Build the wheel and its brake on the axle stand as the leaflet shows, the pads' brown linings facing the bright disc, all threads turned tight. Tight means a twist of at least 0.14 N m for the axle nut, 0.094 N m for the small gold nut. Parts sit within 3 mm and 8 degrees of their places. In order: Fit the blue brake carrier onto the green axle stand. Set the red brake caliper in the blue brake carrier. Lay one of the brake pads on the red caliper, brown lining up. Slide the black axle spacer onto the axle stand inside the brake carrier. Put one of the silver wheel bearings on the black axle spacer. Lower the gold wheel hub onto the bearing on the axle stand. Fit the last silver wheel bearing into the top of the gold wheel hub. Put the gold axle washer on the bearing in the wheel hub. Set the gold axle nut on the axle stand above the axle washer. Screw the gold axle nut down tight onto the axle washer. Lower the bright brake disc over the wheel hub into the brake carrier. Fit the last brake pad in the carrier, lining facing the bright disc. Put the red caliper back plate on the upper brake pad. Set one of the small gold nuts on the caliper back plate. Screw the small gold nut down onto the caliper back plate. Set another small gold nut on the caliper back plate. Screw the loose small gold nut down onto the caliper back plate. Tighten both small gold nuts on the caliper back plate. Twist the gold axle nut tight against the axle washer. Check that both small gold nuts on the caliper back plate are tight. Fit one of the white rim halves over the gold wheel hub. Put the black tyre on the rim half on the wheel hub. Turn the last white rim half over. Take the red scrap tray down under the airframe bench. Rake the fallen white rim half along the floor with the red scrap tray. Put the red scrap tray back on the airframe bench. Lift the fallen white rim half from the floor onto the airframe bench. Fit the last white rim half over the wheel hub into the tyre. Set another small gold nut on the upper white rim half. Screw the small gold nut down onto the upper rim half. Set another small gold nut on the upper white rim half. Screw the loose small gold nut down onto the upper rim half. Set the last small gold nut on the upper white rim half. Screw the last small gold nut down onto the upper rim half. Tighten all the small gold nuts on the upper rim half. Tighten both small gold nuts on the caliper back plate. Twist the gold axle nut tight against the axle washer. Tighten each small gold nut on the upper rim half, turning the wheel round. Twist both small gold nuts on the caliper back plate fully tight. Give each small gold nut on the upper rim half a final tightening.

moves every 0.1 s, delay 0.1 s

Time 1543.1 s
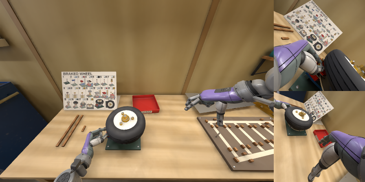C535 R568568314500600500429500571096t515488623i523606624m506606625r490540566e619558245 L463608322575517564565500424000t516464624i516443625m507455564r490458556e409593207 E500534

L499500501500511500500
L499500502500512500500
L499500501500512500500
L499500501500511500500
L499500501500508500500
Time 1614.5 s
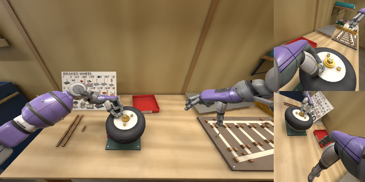C535 R568567314500600500429500571096t515488623i523606624m506606625r490540566e619558245 L479587333551573455433500426002t517466623i516442624m507456564r490458557e401562274 E500534

Lt500482494i503514494
L500501501500502501500t501473488i504524488
L500501501500505500500t501472487i504525487
L501501501500507500500i503524487
L501503500499508500500t501477489i503522488
L501504501499509501500
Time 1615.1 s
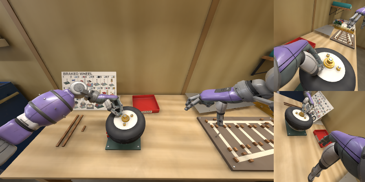C535 R568567314500600500429500571096t515488623i523606624m506606625r490540566e619558245 L479587333549573452429501429000t518460622i518447623m507455563r490457556e402562276 E500534

L500504501500510501500
L500505500500511501500
L500505500500511500500
L500505500500512501500
L500505500500510501500
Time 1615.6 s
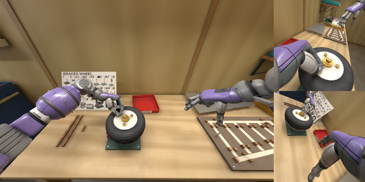C535 R568568314500600500429500571096t515488623i523606624m506606625r490540566e619558245 L479587333540573444418501443000t519460622i517447622m507455563r490457556e409561282 E500534

L500505500499506501500
hold
L499505499500501501500
Lt495487493i504519490m500500499
Lt495488494
